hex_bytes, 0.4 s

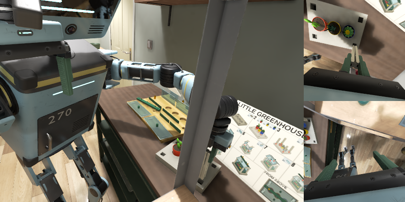R -189 134 251, 0 100 0, -50 0 -86, 110. L 232 436 450, 0 100 0, 71 0 -70, 19. Base. Camera 600, 3 44 90, 100 -7 0

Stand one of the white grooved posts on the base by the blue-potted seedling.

800800800800800800000816804905800800800E42800800800
